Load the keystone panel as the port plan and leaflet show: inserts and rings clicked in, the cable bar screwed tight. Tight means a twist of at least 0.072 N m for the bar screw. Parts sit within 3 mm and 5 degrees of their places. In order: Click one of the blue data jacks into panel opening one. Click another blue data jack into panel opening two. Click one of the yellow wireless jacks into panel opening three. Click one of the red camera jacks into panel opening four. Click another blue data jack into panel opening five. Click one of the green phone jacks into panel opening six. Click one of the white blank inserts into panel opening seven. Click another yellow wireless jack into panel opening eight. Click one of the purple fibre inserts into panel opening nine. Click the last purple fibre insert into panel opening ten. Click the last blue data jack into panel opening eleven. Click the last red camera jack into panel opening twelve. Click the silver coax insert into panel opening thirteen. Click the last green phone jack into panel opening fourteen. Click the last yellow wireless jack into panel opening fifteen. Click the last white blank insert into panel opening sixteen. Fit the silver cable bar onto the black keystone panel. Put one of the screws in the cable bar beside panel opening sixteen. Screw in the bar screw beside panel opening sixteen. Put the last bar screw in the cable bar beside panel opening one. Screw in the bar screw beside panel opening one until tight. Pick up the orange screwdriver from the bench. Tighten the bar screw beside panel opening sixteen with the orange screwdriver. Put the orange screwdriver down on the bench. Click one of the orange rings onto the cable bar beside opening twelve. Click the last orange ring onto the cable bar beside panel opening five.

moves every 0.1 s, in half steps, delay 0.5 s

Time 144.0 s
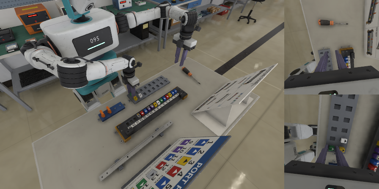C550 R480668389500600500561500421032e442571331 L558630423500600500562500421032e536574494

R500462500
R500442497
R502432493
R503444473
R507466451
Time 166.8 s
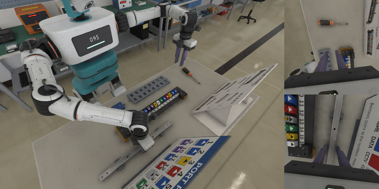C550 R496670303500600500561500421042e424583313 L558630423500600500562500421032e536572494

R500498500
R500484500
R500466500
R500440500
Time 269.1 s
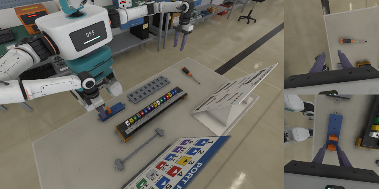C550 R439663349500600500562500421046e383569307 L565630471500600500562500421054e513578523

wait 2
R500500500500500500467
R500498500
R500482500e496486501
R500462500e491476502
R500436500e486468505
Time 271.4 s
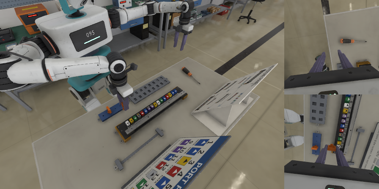C550 R478637343499600500561501421033e407557316 L565630471500600500562500421054e513578523

R527524495
R510518496
R503506497
hold
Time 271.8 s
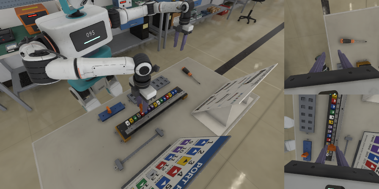C550 R500637340499600501561501421033e425562327 L565630471500600500562500421054e513578523

hold
hold
hold
R500520497
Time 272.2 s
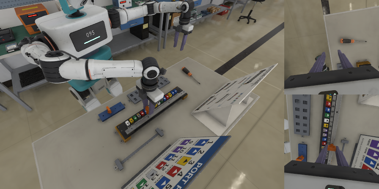C550 R506640339500600500561500421033e432566332 L565630471500600500562500421054e513578523

R500538497
R500540497
R500532500
R500526500 L500500500
R500522500
R500522500
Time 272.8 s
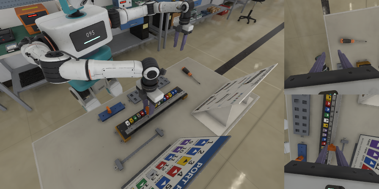C550 R506642339500600500561500421033e432567332 L565630471500600500562500421054e513578523

R500528500
R500530500
R497526500
R497520500
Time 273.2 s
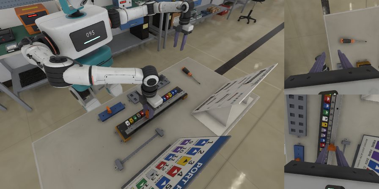C550 R506649339500600500561500421033e432571332 L565630471500600500562500421054e513578523

R497510500e500496500
R499502501
R499496501
R499494501
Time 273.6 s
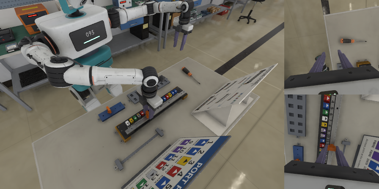C550 R506650339500600499561499421033e432571332 L565629472500600500562500421054e513578523

hold
hold
R500500500500500500500
hold
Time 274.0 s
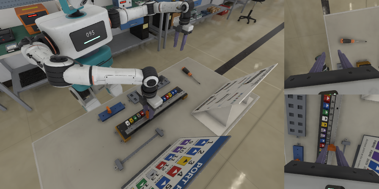C550 R506650339500600500561499421033e432570332 L565630471500600500562500421054e513578523

hold
hold
R499500501500500500513
hold
hold
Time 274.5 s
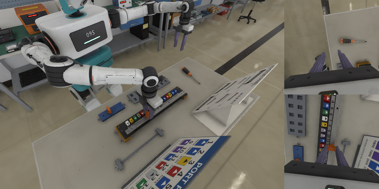C550 R506650339500600500561499421033e432570332 L565630471500600500562500421054e513578523

hold
R500490500 L495500494500502500492
R500468497 L481502482
R496450496 L464502465500500500500
R484444490 L445504447
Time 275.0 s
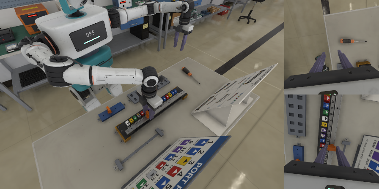C550 R506650339500600500561499421039e432570332 L565630471500600500562500421054e513578523

R466450482 L432504432
R441468467501500501500 L425504427
R421484455 L425504427
R411492451 L424504426
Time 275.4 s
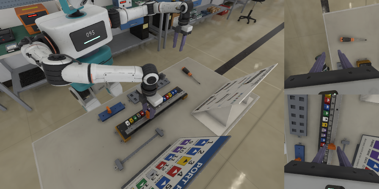C550 R506645339500600499561499421046e432568332 L563630469500600500561500421054e513578523

R407492449 L424504426
R407492449 L425506427e527498455
R407492449 L425506427e527498446
R405494447 L425504427e528500438
